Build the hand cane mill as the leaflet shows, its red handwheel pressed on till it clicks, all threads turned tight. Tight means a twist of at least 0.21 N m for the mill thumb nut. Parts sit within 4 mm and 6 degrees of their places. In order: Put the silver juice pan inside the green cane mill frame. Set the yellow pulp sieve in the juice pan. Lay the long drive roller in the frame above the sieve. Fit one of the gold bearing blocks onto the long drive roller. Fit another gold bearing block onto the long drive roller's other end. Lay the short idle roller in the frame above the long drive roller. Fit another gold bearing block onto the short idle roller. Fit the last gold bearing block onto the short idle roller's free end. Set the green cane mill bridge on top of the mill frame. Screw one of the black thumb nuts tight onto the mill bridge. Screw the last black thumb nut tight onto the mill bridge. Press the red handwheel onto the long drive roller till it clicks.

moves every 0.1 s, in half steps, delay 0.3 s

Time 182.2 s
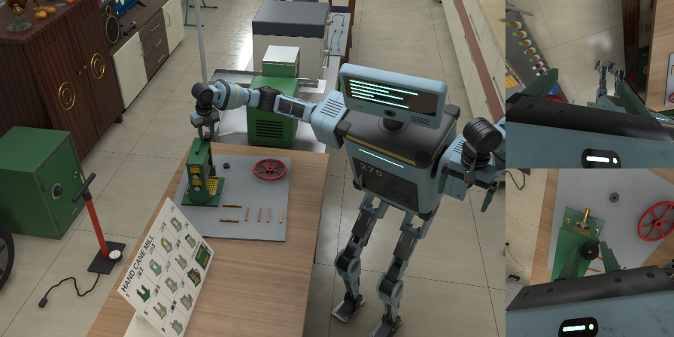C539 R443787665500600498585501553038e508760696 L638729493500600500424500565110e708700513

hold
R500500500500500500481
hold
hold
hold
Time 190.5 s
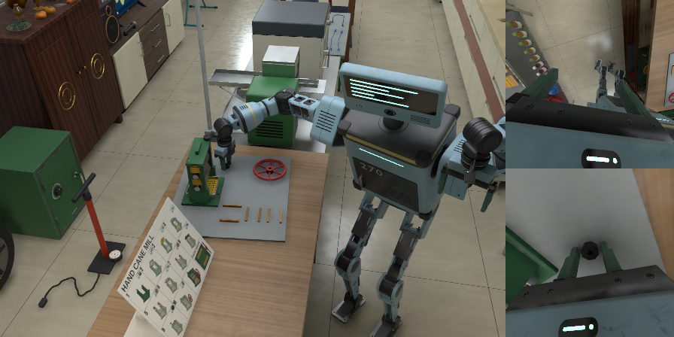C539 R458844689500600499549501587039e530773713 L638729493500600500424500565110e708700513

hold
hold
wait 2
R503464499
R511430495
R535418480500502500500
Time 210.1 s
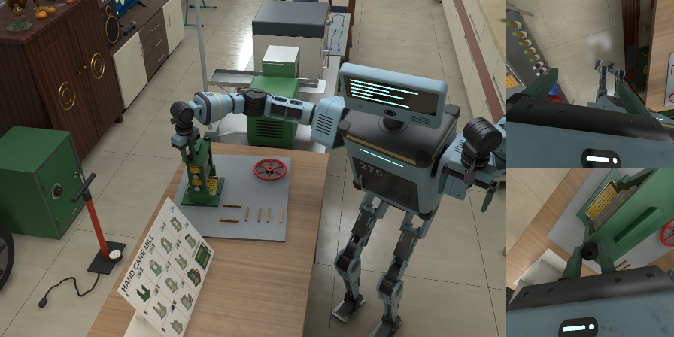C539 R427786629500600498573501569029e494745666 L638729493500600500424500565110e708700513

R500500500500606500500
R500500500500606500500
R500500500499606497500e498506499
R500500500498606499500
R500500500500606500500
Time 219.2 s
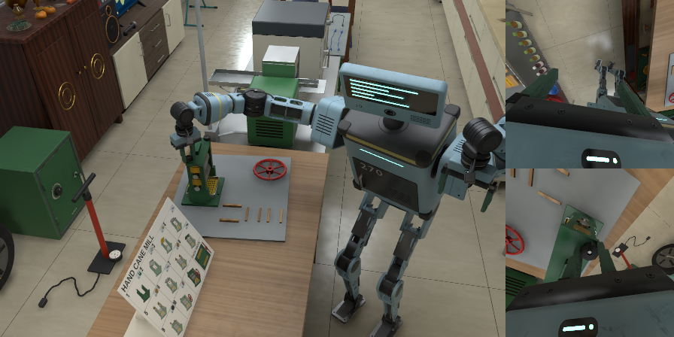C539 R427787629500600499410500456029e494745665 L638729493500600500424500565110e708700513

R500500500500606500500
R500500500500584500500e499508502
R500500500500540500500
R500500500500510500500
hold
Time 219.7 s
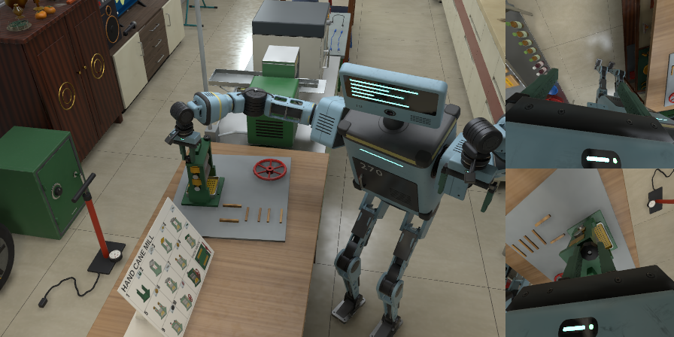C539 R427787629500600499412501548029e494744665 L638729493500600500424500565110e708700513

hold
R500500500500500500510
R500500500500500500509
hold
hold
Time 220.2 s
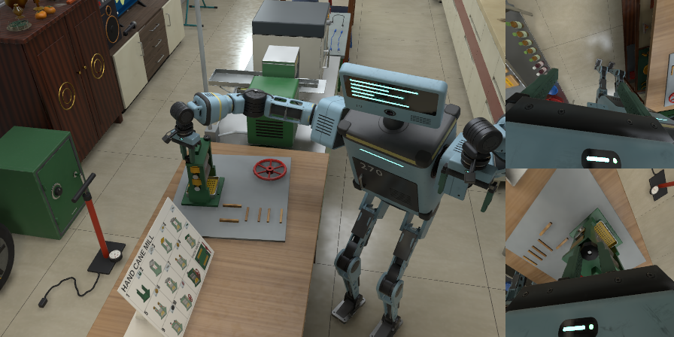C539 R427787629500600499418501557030e494745665 L638729493500600500424500565110e708700513

R500500500500476500500
R500500500500434500500
R500500500500404500500
R500500500500396500500
R500498500500396500500
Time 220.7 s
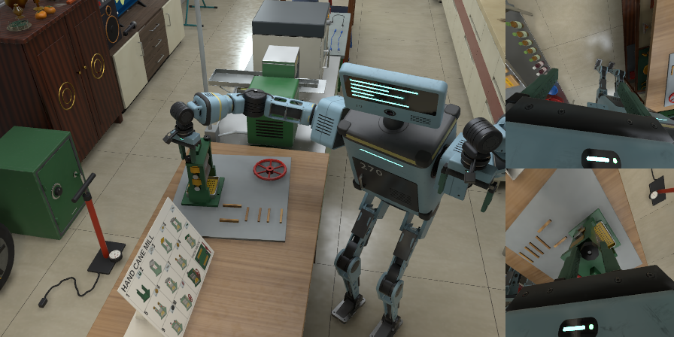C539 R427787629500600499411501545038e494745665 L638729493500600500424500565110e708700513

R500498500498396499500
R500500500500394500500
R499502502500392500500
R500500500500396500500e499508502
R500500500500396500500
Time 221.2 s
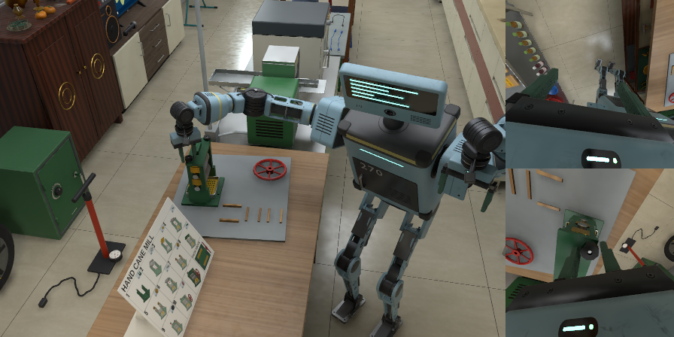C539 R427787629501600498412500452038e494744665 L638729493500600500424500565110e708700513

R500502500500394500500
R500500500500394500500
R500498500500394500500
R500500500500394500500
R500500500500394500500
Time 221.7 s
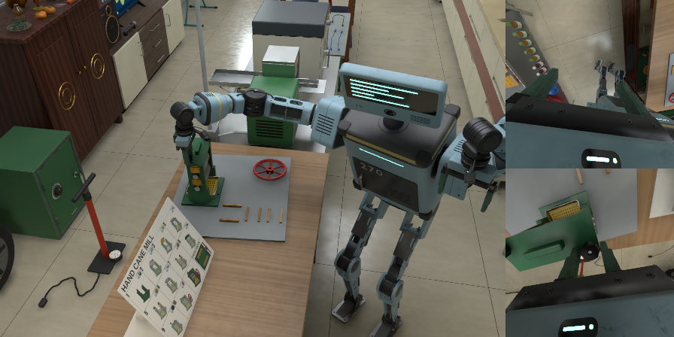C539 R427787629500600498491498400038e494745666 L638729493500600500424500565110e708700513

R500500500500394500500e497504498
R500500500500394500500
R500502500500394500500
R500498500500394500500
R500500500500394500500
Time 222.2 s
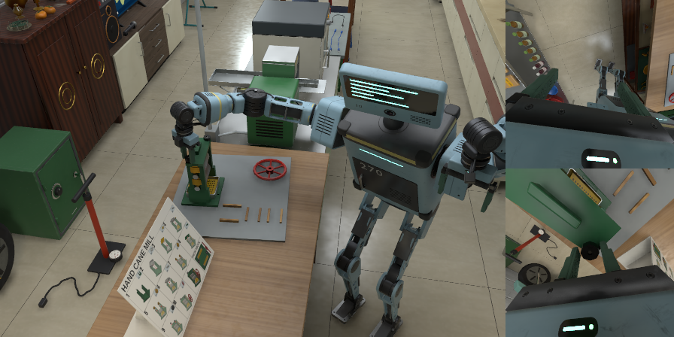C539 R427787629500600498577499437038e494745665 L638729493500600500424500565110e708700513

R500500500500394500500
R500500500500394500500e499508502
R500500500499396502500
R499502502500394500500
R500500500500418500500
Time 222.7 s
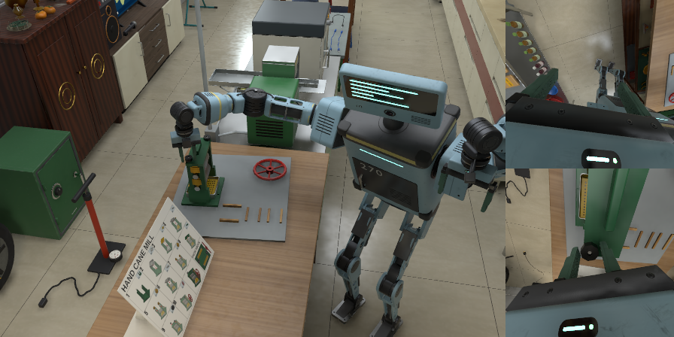C539 R427787629501600498595500530038e494745665 L638729493500600500424500565110e708700513

R501498498500460500500
R500500500
hold
R500500500500500500481
R500500500
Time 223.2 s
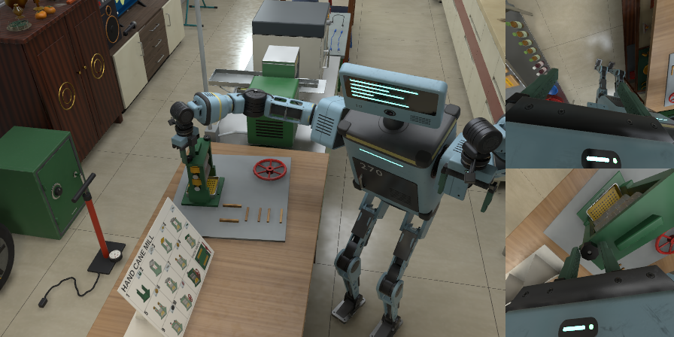C539 R427787629501600498556501583038e494745665 L638729493500600500424500565110e708700513

hold
hold
R500500500500524500500
R500500500500564500500
R500500500500592500500
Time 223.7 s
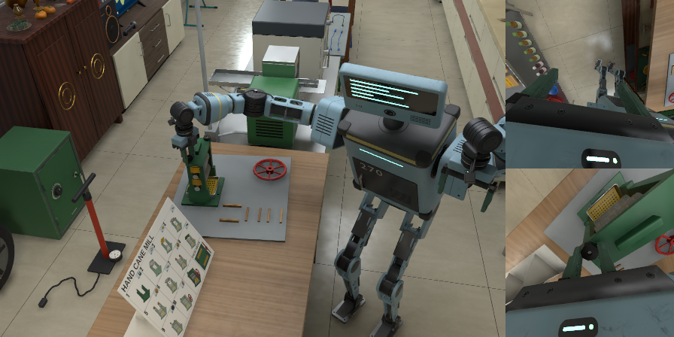C539 R427787629500600498556501583028e494745665 L638729493500600500424500565110e708700513

R500500500500602500500
R500500500500604500500
R500500500500604500500e499506502
R500500500500604500500
R500500500500604500500
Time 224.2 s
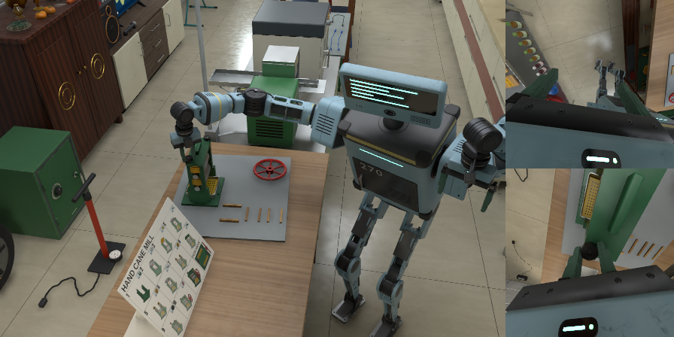C539 R427787629500600498596500528028e494745666 L638729493500600500424500565110e708700513

R500500500500604500500
R500500500500604500500
R500500500500604500500
R500500500500604500500
R500500500500602500500e497508501
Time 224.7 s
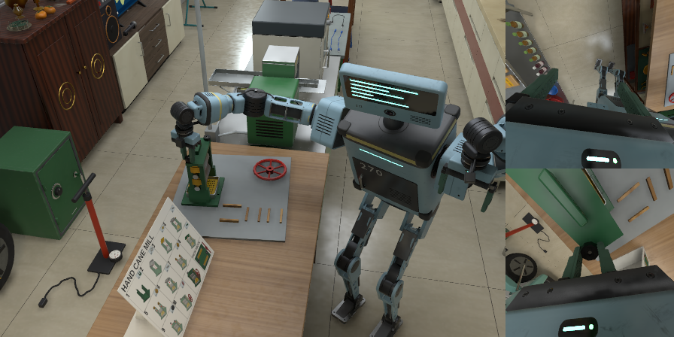C539 R427787629500600498578499437028e494745666 L638729493500600500424500565110e708700513

R500500500500602500500
R499500502500604500500
R499500502500604500500
R499500502500604500500
R500500500500604500500
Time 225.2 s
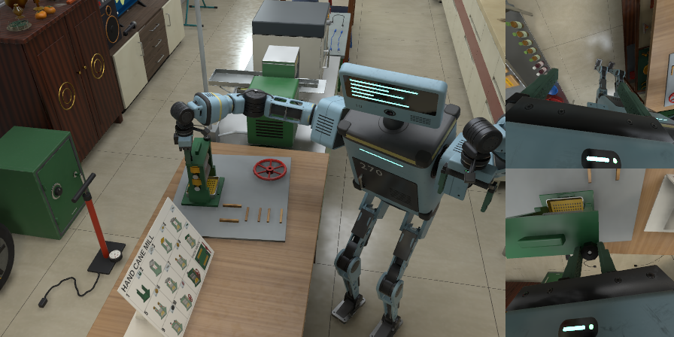C539 R427787629500600499493499400028e494746666 L637729493500600500424500565110e708700514

R500500500500604500500
R500500500500604500500
R499500502500604500500
R499500502500604500500e497504498
R499500502500582500500
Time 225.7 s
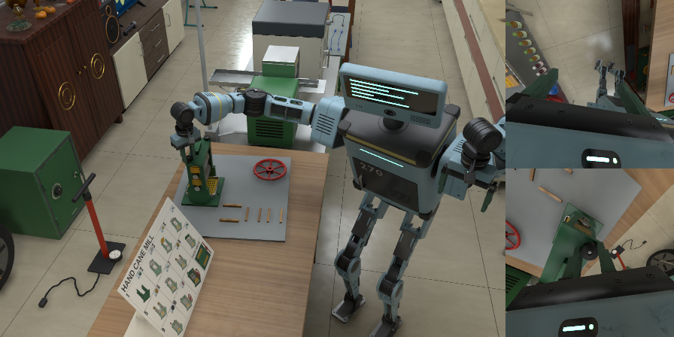C539 R427787629500600499414500449028e494745666 L638729493500600500424500565110e708700513

R499500502500542500500
hold
hold
R500500500500504500514
hold
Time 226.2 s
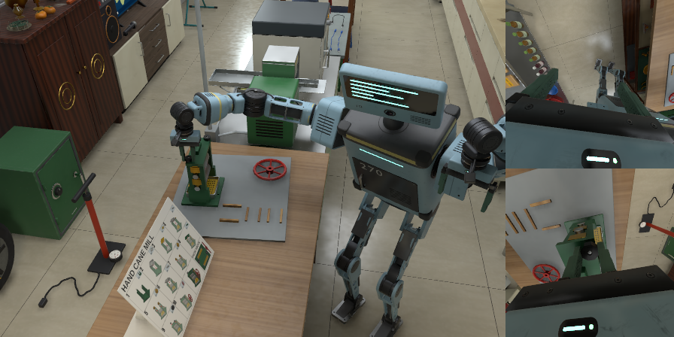C539 R427787629500600499400500510028e494745665 L638729493500600500424500565110e708700513

hold
hold
hold
R500500500
hold
hold
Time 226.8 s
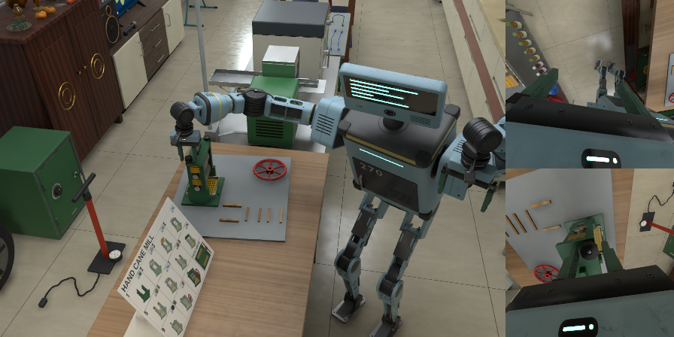C539 R427787629500600499401501511042e494745665 L638729493500600500424500565110e708700513

R511470502498500499500
R526442505497496498514
R560448511494490494500
R590472520491484492500
R601502532488478489500
R604528543482474488500
R598550548477470487500
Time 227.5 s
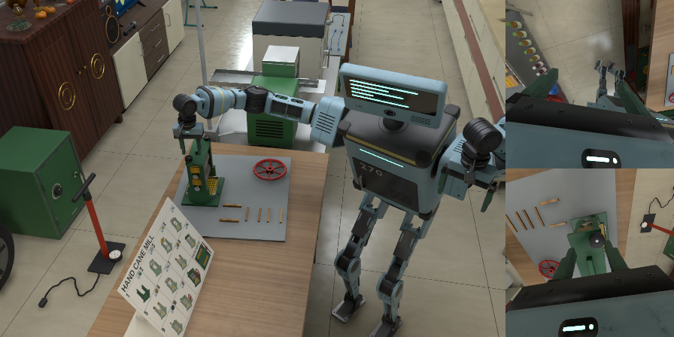C539 R433779630502600496400503508056e496743671 L638729493500600500424500565110e708700514

R593562552475468488500
R587570553475468488500e570556586
R583572556473468487500
R582570557473468487500
R582570557475468488500
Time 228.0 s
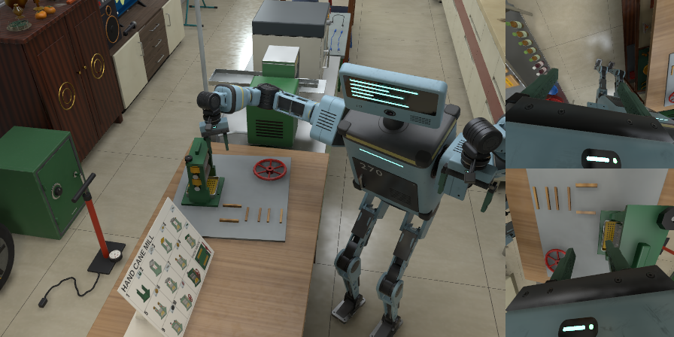C539 R460787641513597482402510482056e509757697 L638729493500600500424500565110e708700513

R582570557475468488500
R581570559475468488500e574534540
R579568558473468489500
R579568558473468489500
R581568559475468488500e559510523
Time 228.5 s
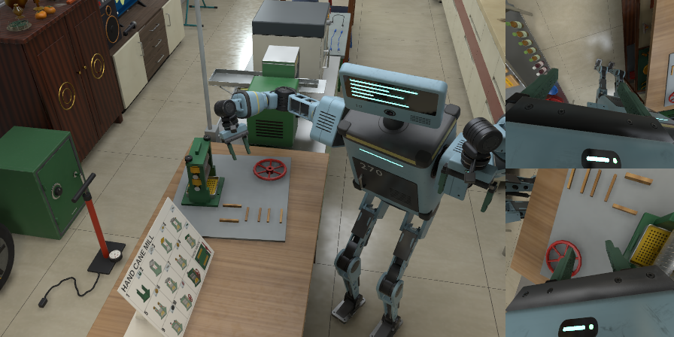C539 R482806656531589465413511452056e530770714 L638729493500600500424500565110e708700513

R579568558476468489500e556500521
R569558551479472491500e546506514
R553544540483478493500e532512507
R531526526491488496500
R512510511497496498500
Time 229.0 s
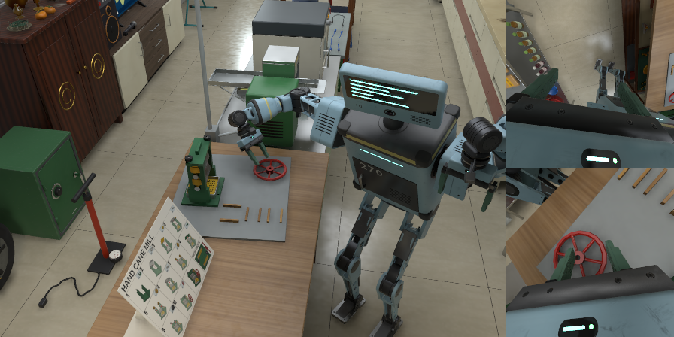C539 R503824671550575457432504427056e548775721 L638729493500600500424500565110e708700514

hold
R498500499
hold
hold
R499522502501498503492
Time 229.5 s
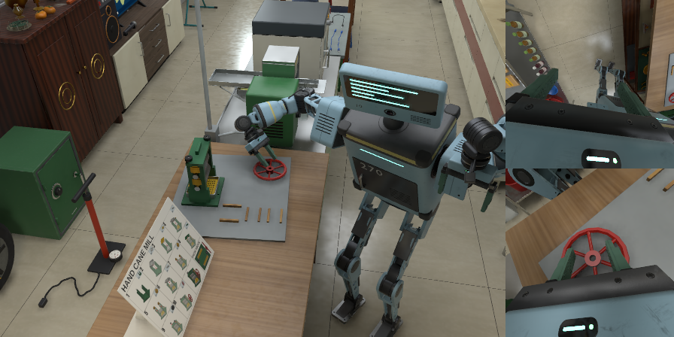C539 R511831677557570456440499420056e552777722 L638729493500600500424500565110e708700513

R497544505
R497550505
R499544502
R500526500502500501500
R500510500
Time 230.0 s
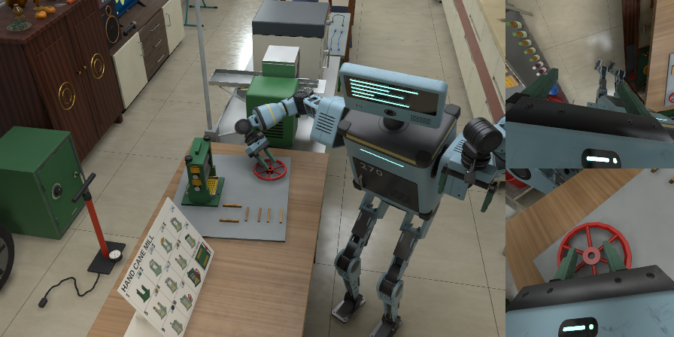C539 R510837678557570457440499420048e552778721 L638729493500600500424500565110e708700513

hold
R500500500500500500460
R500500500500500500460
R500500500500500500460
R500500500499500502466
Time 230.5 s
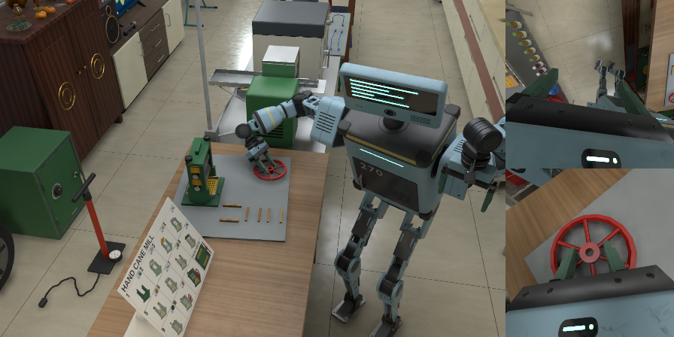C539 R510841678556571457440499420048e551780720 L638729493500600500424500565110e708700513

hold
hold
R498466499
R494432498497498505500
R474426502483486522500e506476509
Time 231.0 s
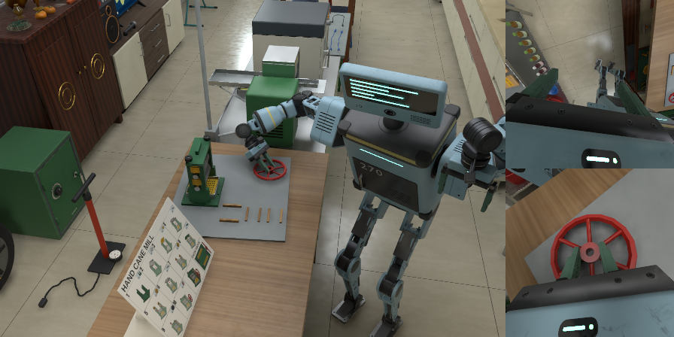C539 R510841678556571457440498420033e551780720 L638729493500600500424500565110e708700513

R451436508469472539500e498476506
R436450510464462550500e493492500
R433464510463460555500
R433476510464460558500e492512494
R433482510468458558500e491502496
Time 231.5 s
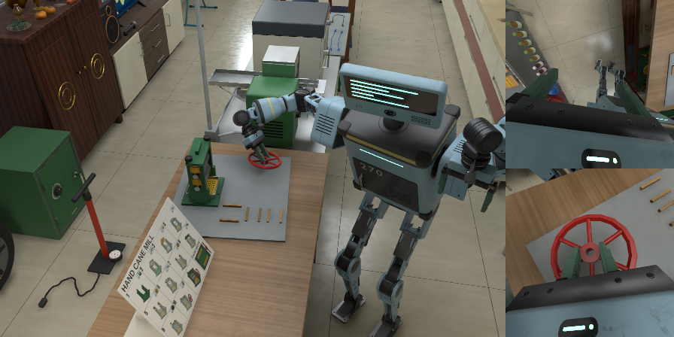C539 R503826679547575453455474414033e552776722 L638729493500600500424500565110e708700513

R433488510473458562500e487508494
R433494510476458561500e489518491
R435498512478458562500e491524489
R434498509479458563500e487526487
R433500510485460565500e486528486
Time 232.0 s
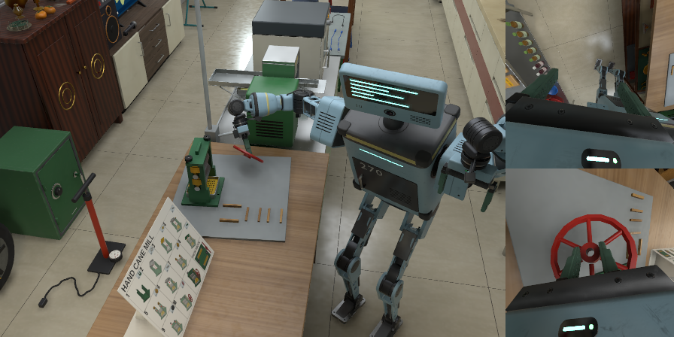C539 R485821682523580444513440421033e549778721 L637729493500600500424500565110e708700514

R433498510490458565500e483520486
R433498513494458566500
R433498513498460568500
R433498513500462568500e483530479
R433498513504462570500
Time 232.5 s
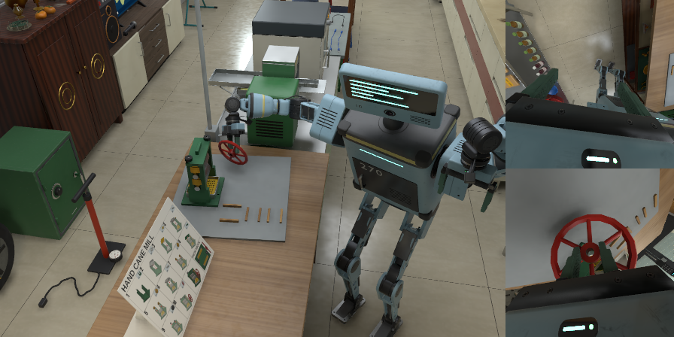C539 R467821685498577437573458446033e545785717 L637729493500600500424500565110e708700513

R435496512505462568500
R435496507504464565500
R438500495504472548500
R445506482503484531500
R467504485502492516500
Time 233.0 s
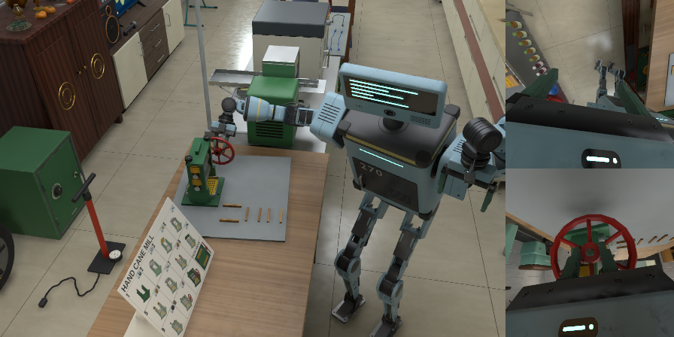C539 R449821688473569433596515477033e540791712 L637729493500600500424500565110e708700513

R489500495
hold
hold
hold
hold
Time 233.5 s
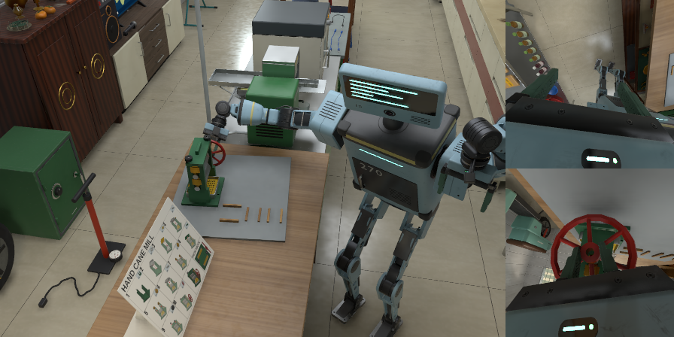C539 R439823686467565431593535488033e533792707 L637729493500600500424500565110e708700513

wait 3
R497498486
R494498477
R494496477
R497496483
R499496487499498502500
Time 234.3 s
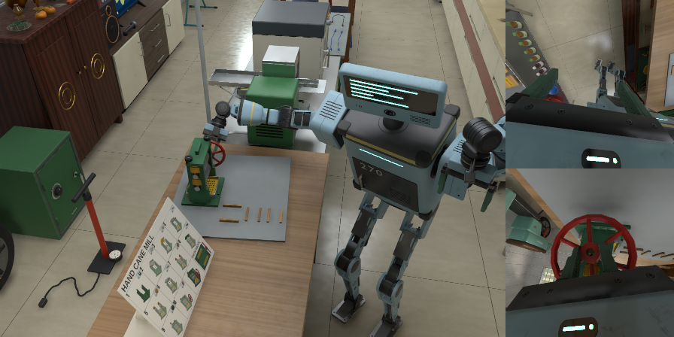C539 R439823684467565431593535488033e533792707 L637729494500600500424500565110e708700513

R499496487
R499498483
R499498480
R499498480
R499496480
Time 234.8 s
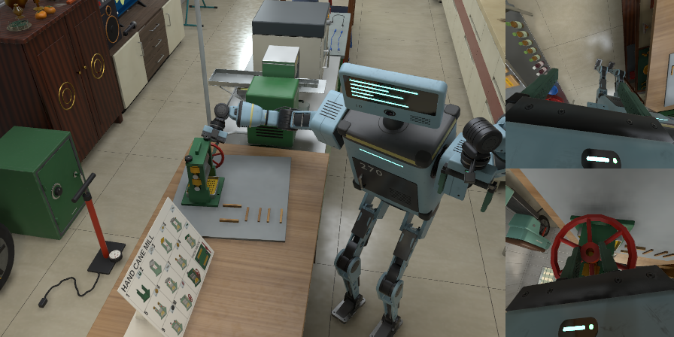C539 R438822680467565431593535489033e532793706 L637729493500600500424500565110e708700513

R499496487
hold
R501498498
hold
hold
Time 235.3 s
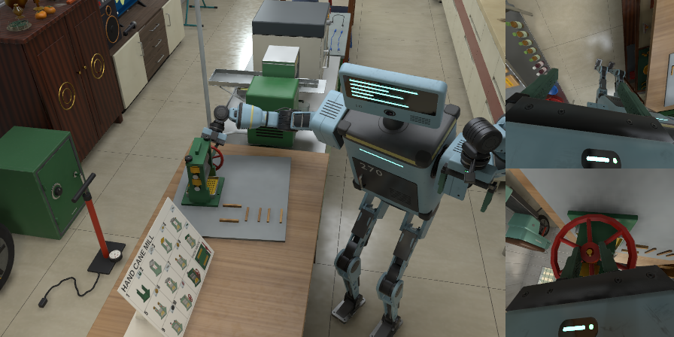C539 R438822676467565431593535488033e532794706 L637729494500600500424500565110e708700513

R499498490
R499498483
R498498474
R497496469
R497498462
R497498457
R497498457
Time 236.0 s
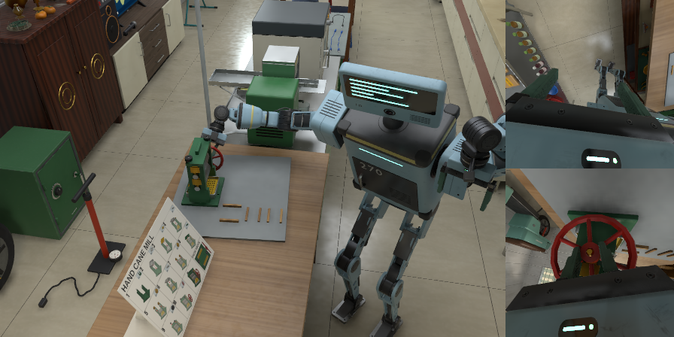C539 R437822675467565432593535488033e532794706 L637729494500600500424500565110e708700513

R497498457
hold
hold
R500496493500500500500 B500500500
hold
hold
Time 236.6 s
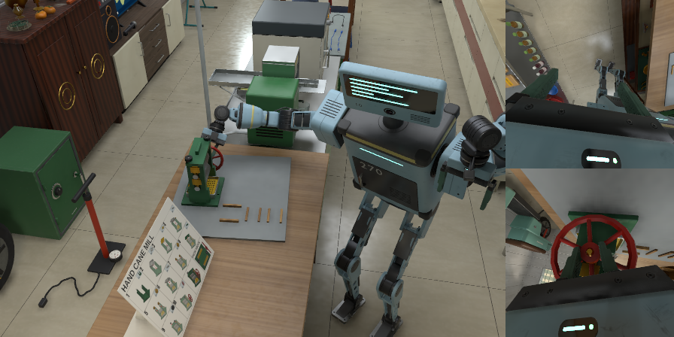C539 R437822675466566433593535488033e532794706 L637729495500600499424500565110e708700513

hold
hold
R498498489
R498498492
R501498496
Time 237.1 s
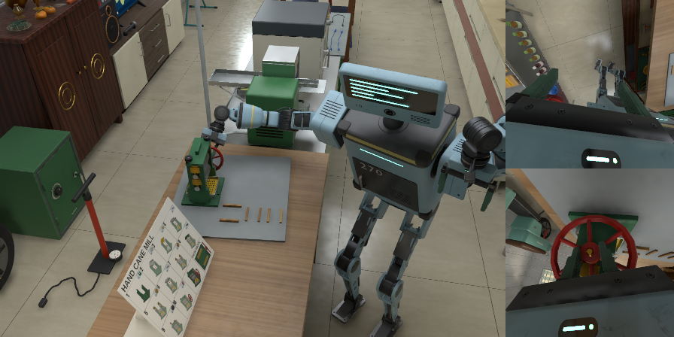C539 R437822675466567434593535488033e533794706 L638729494500600500424500565110e708700513

R499498497
R501498498497498501500
R500500500493496500500
R501500503
hold
R501500503498498499500
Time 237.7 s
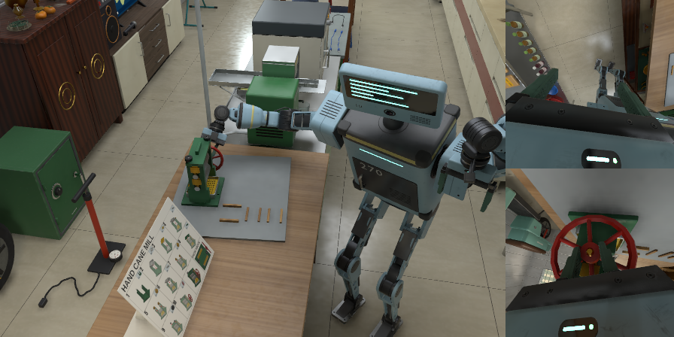C539 R437822675466566433593535488033e532794706 L637729494500600500424500565110e708700513

hold
hold
R501500503500498500519
hold
hold
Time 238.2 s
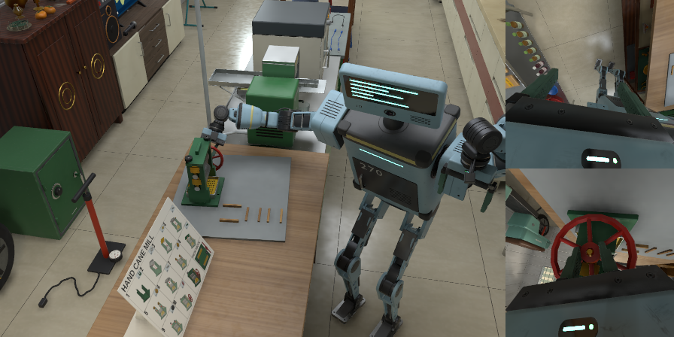C539 R437822675467564431593535488033e532794705 L637729493500600500424500565110e708700513

hold
R504496512501500498500
R510484538
R516470559
R520456564
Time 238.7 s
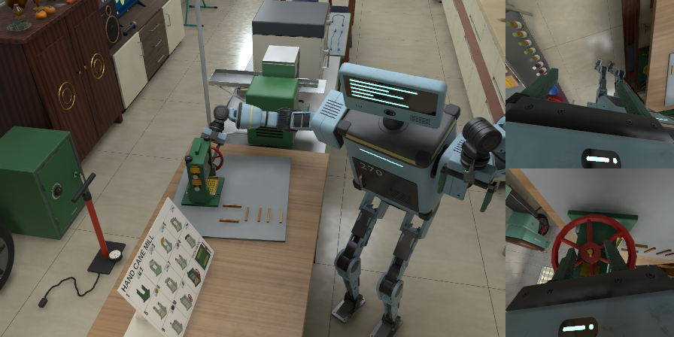C539 R437822676468564430593535489052e532794705 L637729494500600500424500565110e708700513

R520448559
R519448554
R512460539
R505480518
hold
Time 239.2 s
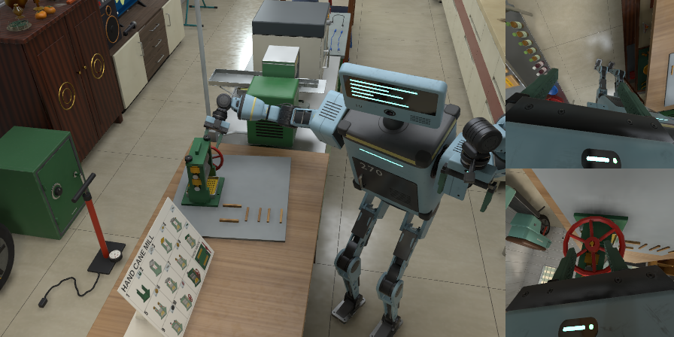C539 R442813690468564431593535489052e533789709 L637729494500600500424500565110e708700513

R500502500
hold
hold
hold
hold
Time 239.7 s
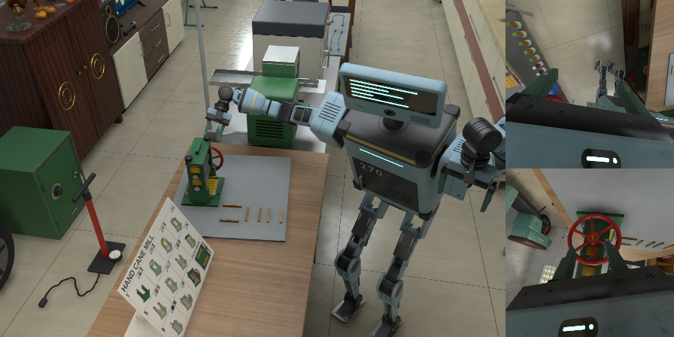C539 R443808695468565431593535489052e533787710 L637729493500600500424500565110e708700513

hold
hold
hold
hold
hold
